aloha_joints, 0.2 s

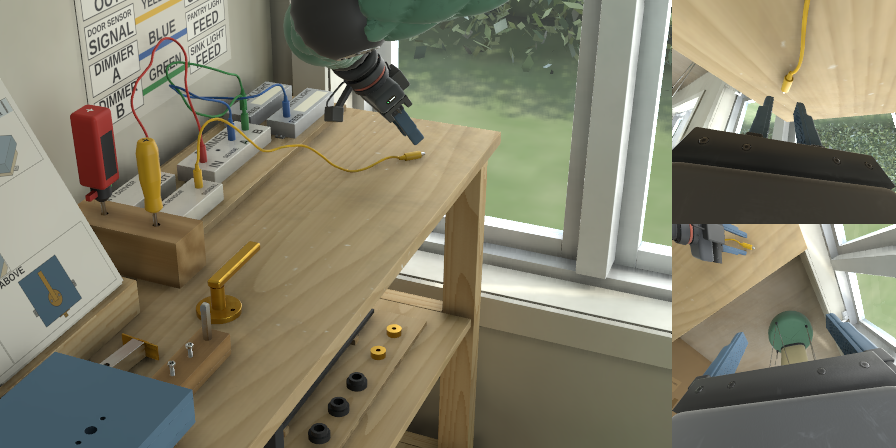R joints 127 18 -143 120 109 -42 76, 637 -68 341, 0 0 -100, 0 -100 0, 110. L joints 66 29 -97 76 110 -57 -82, 787 21 52, -25 -51 -82, 90 -44 1, 30. Torso joints 883. Camera -252 1356 795, 59 -65 -48, -75 -66 -2
[1.155, 0.498, -1.689, 1.331, 1.914, -0.989, -1.429, 0.27, 2.210, 0.322, -2.504, 2.096, 1.898, -0.730, 1.334, 1.00, 0.883]

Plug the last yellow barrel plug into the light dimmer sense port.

[1.142, 0.490, -1.685, 1.309, 1.916, -0.994, -1.447, 0.27, 2.210, 0.322, -2.503, 2.095, 1.898, -0.730, 1.333, 1.00, 0.883]
